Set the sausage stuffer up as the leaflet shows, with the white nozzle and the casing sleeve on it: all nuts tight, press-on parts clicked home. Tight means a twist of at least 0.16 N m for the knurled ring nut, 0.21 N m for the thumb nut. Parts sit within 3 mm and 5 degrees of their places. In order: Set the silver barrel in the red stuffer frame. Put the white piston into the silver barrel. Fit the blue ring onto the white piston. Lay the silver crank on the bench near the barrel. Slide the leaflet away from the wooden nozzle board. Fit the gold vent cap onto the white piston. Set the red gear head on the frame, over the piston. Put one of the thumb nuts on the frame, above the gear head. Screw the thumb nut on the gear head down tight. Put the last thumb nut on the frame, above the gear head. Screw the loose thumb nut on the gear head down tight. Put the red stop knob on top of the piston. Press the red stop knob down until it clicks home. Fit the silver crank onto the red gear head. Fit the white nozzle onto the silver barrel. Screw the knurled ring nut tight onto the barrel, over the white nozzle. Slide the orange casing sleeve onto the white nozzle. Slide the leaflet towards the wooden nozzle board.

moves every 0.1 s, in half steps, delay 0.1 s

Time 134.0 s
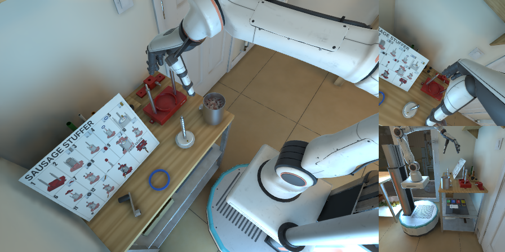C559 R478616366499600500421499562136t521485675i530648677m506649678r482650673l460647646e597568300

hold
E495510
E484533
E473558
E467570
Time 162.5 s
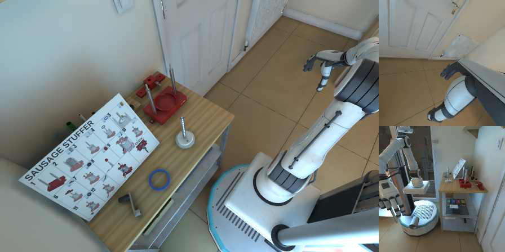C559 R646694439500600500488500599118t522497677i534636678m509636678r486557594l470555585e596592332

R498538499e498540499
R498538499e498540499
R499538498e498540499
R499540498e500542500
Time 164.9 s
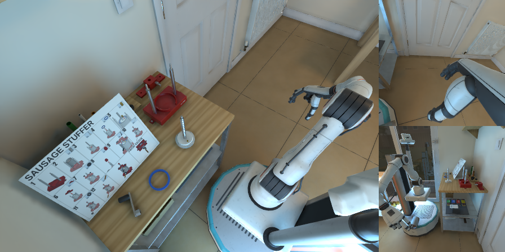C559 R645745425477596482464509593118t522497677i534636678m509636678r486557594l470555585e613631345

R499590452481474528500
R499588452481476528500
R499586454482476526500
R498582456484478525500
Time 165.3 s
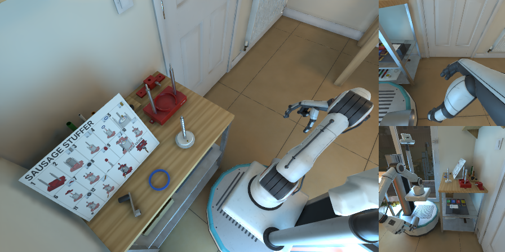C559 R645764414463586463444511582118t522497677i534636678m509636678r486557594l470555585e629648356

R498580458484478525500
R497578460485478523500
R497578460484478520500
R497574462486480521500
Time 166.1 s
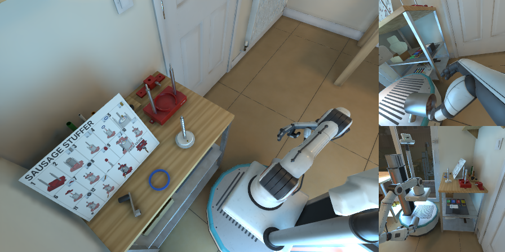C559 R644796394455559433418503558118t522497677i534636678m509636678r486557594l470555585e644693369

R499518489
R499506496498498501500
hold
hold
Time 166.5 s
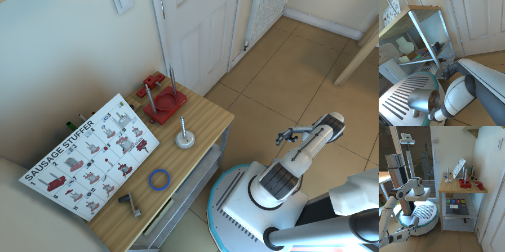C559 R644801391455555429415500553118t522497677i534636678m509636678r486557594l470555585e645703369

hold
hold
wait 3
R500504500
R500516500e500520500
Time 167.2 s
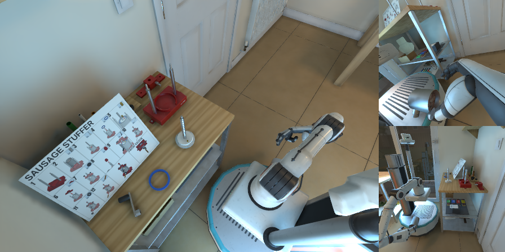C559 R644801391455554429415500553118t522497677i534636678m509636678r486557594l470555585e645703369

R498532499e500534500
R498540499e500542500
R500542500e500546500
R500542500e500544500
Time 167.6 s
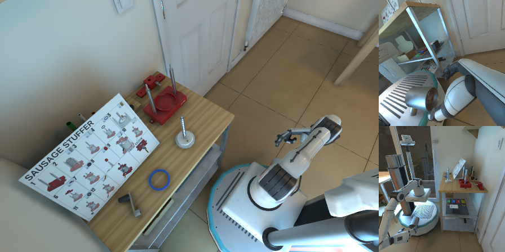C559 R644808392455554429415500553118t522497677i534636678m509636678r486557594l470555585e645709369

R498542499e500544500
R498538499e500540500
R500530500e499532502
Re498516499
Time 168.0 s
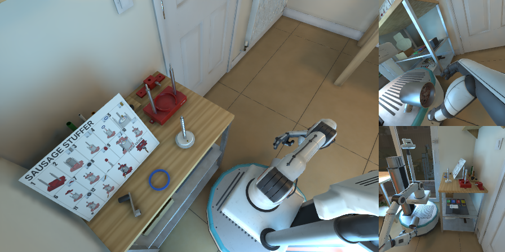C559 R644816392455554429415500553118t522497677i534636678m509636678r486557594l470555585e645719369

hold
Re498500501
R498500499
hold
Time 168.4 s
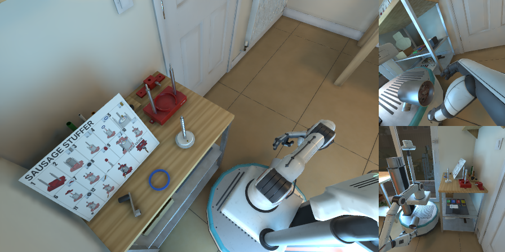C559 R644819392455555429415500553118t522497677i534636678m509636678r486557594l470555585e645721369

R499498498t500497500i500503500m500503500
R493498488501500504500
R489496474500500508500
R483494460499500512500
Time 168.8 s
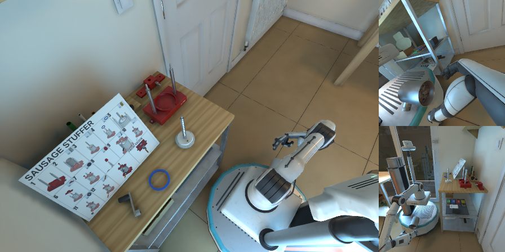C559 R644819391455554429415500553122t521495677i534638678m509638678r486557594l470555585e645720369

R479494452497500516500
R478498454497498516500
R480506461497498516500
R480514467497500516500
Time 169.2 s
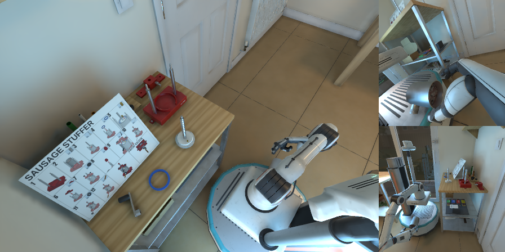C559 R639818381450549428416491553124t521494677i534639678m509639678r486557594l470555585e647718367

R479520471497500516500
R478520475498500514500
R480518475499498510500
R482516476
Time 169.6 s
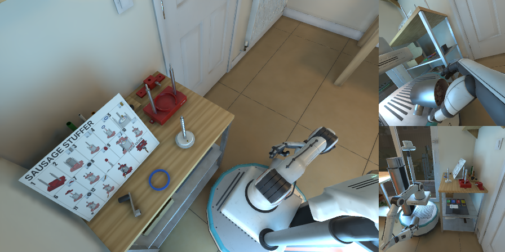C559 R635821375445542428417482553124t521494677i534639678m509639678r486557594l470555585e648725365

R483512478499500502500
R484508483
R489506486
hold
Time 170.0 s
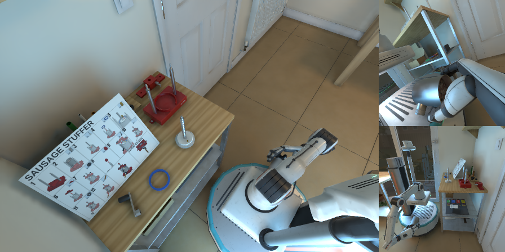C559 R631824370444540427417480553124t521494677i534639678m509639678r486557594l470555585e649726365

hold
hold
Rt500505500i500496500m500495500
hold
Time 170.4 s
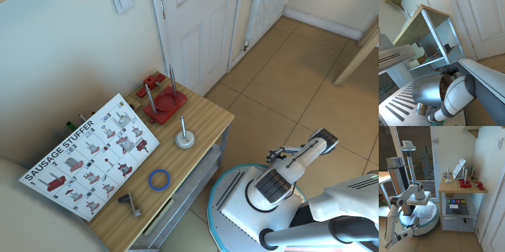C559 R630825369444540427417480553124t521494677i534639678m509639678r486557594l470555585e649725365

Rt500505500i500496500m500495500
Rt500504500i500496500m500495500
Rt500505500i500496500m500495500
Rt500504500i500496500m500495500
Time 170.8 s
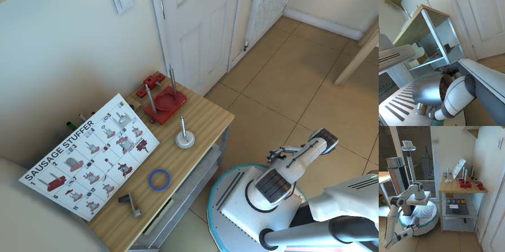C559 R630825369444540427417480553112t522500677i533634678m508632678r486557594l470555585e649725365

Rt500504500i500496500m500495500
Rt500504500i500496500m500495500
Rt500504500i500496500m501500500
Rt500504500i500501500
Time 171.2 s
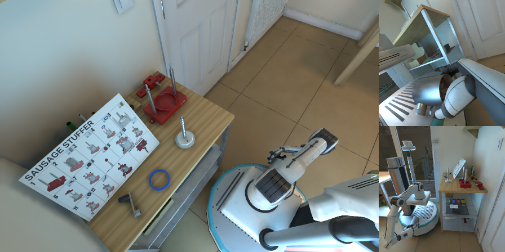C559 R630825369444540427417480553100t522506677i533628678m508627678r486557594l470555585e649725365

Rt500504500i500501500m500501500
Rt500504500
Rt500504500
Rt500504500
Rt500509500i500495500m500495500r500501499l500500499
Rt501530497i499484500m500484498r500501496l500501497
Rt503550490i498474499m500474496r500500496l501500496
Rt504555487i498472499m500472495r500500496l501501496
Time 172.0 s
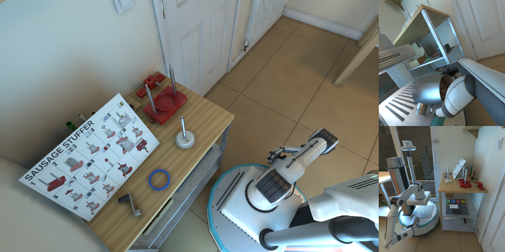C559 R631825369444540427417480553094t522513677i534628678m509627678r486557593l470555584e649725364

Rt504557486i498469498m500470494r500500496l501501496
R498498499r500500496l501501497
Rm499469494r499501496l500501497
Rr499501496l500501497
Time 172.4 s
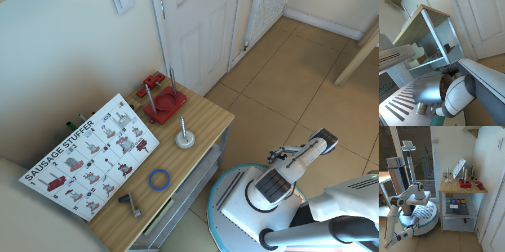C559 R631825369444540427417480553091t521515677i534627678m509626678r486557587l470557578e649725365

hold
Rt505556486r500501496l500501497
hold
hold
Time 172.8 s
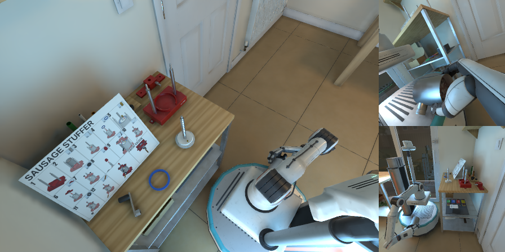C559 R631825369444540427417480553091t521515677i533627678m508626678r486558583l469558575e649725365

R497494495503500497500r500502498l500501499
R494488492508500494500
R493480490512500493500
R491476487515500490500r499502499
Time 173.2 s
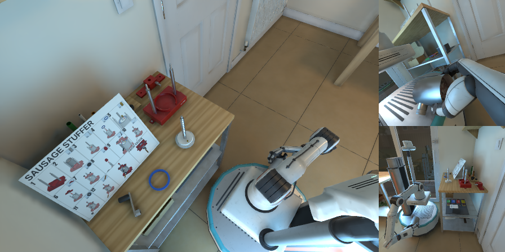C559 R630824369444542428417480552091t520515677i533627678m508626678r486559580l469559573e649722364

R491472487516500488500
R493468490518500489500
R494464492520502487500
R495460494521504485500
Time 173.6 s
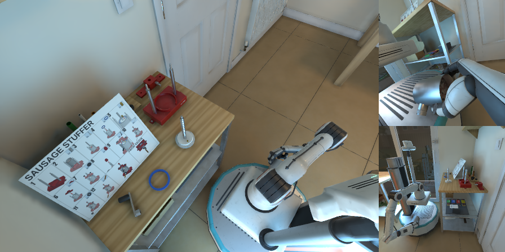C559 R629820367449556434415481549091t519514677i533627678m508626678r485561579l469560572e648707363

R498454499523506484500t508557486
R501444502528506481500
R503442505528506481500
R505442506528508481500
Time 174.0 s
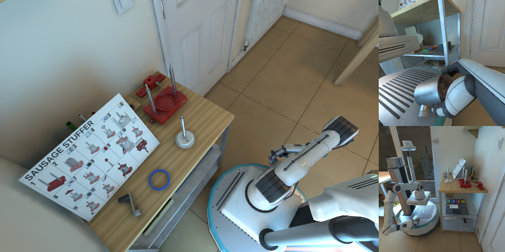C559 R629813366456573448414483548091t519514677i533626678m507626678r485561579l469560572e645686357

R507444510527510481500
R512442516525514480500t509558486
R514442523523518480500
R517444528523520478500
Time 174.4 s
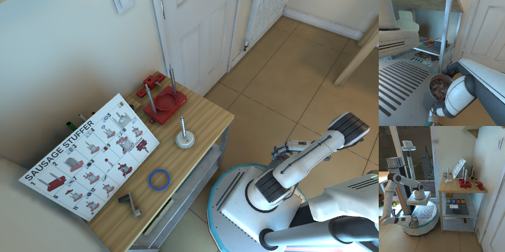C559 R631803369466589468415487551090t520514677i535625678m506625677r485561579l469560572e636666347

R520442531525520478500
R520442533525520478500t507558485i496471498m503471495
R521444533524520476500
R522444538524520476500
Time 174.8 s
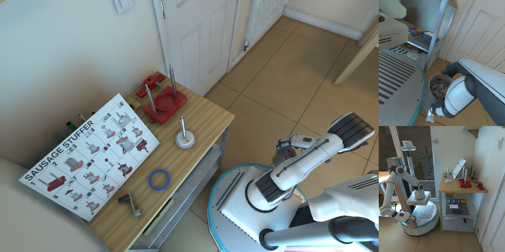C559 R636793377480597490422491562090t522514677i535625678m506625678r485561579l469560572e625652337

R525442543520524475500
R528440548514528475500
R529440552512528474500
R530440555512528472500
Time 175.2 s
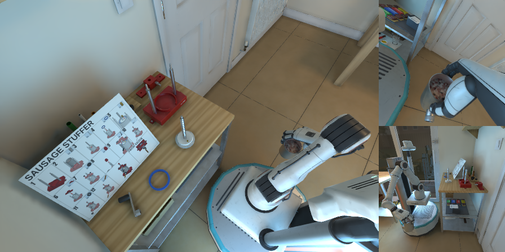C559 R642783387498600505433496574090t524514677i535625678m507625678r485561579l469560572e611642329

R530440555512528472500
R529440557512528472500t501558485i495470497
R531438559513528470500
R531440557513528470500
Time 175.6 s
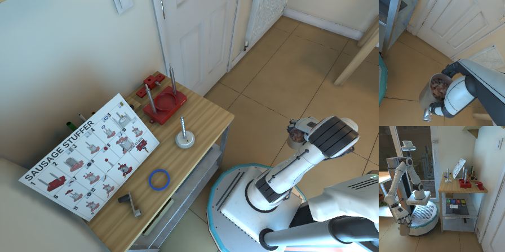C559 R650772399519598510451501587090t526514677i535626678m507625678r485561579l469560572e597637323

R526448547511524476500
R517458534509516482500
R509470519506508487500
Rt499558485i495470498m502471494
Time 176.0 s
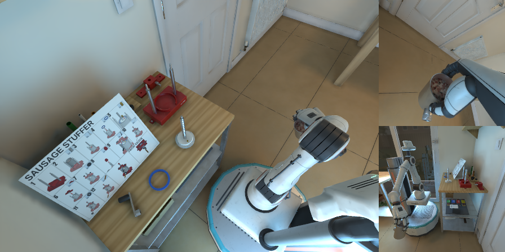C559 R656763409536593511467502595090t526514677i535626678m507625678r485561579l469560572e589635320

hold
hold
hold
R500490500503500497500t498558485m502471494
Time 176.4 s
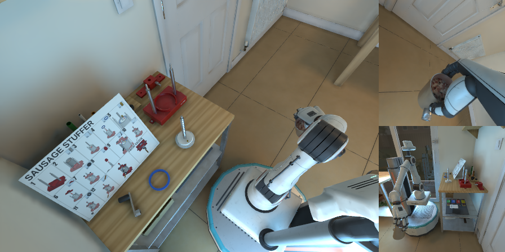C559 R657762410538592511468501595090t525514677i535626678m508625678r485561579l469560572e589635319

R499490502
R499490502501500496500
hold
hold
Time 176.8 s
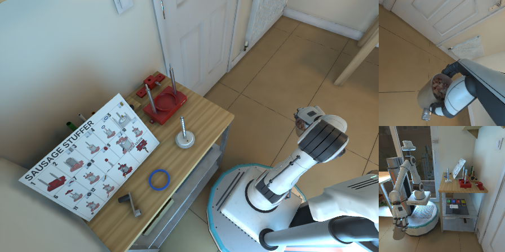C559 R657762410538592512469501595090t524514677i535626678m508625678r485561579l469560572e589635319

R497480512500504506500
R495470526500510515500t498557485m502471494
R493458540501516525500
R490454547501520532500
